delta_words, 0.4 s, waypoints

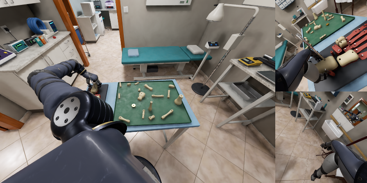R 570 305 -248, 0 100 0, 87 0 49, 96, tips 15 -12 123, 21 106 124, 4 106 125, -13 107 122, -28 104 102. L -356 544 544, -1 99 -14, -100 -1 -1, 42, tips 15 -17 124, 24 -75 125, 7 -74 125, -10 -40 60, -20 -38 56. Base. Head 51 48. Camera 589, 0 74 67, 100 0 0

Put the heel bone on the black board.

R right 0 tipaway 0t500500500 L down 1 open 6t500504500i500496500m500496500r500500499l500499500 B500500500 E500500
